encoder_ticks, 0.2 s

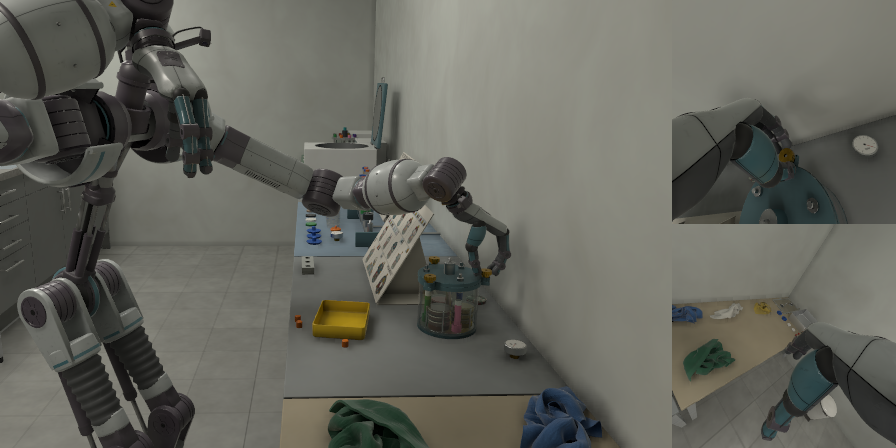R joints 126 81 -72 139 80 -115 90, 459 -386 1298, -1 0 -100, 75 -67 -1, 119, tips 21 -14 152, 30 130 154, 6 130 155. L joints 75 32 -47 82 23 -89 65, 891 265 967, 1 -2 -100, -83 -56 1, 24, tips 23 -34 153, 34 -78 153, 9 -80 154. Torso joints 505. Base. Camera 953 -1177 1417, -29 93 -24, 95 30 1
3484,2970,1231,3629,2955,742,3069,119,21,-14,152,30,130,154,6,130,155,2899,2407,1510,2976,2313,1033,2782,24,23,-34,153,34,-78,153,9,-80,154,505,0,0,2048

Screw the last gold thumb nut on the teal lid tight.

3482,2970,1229,3629,2954,744,3070,119,21,-14,152,30,130,154,6,130,155,2925,2318,1515,2880,2206,854,3022,21,23,-36,153,34,-78,153,9,-79,153,506,0,0,2048
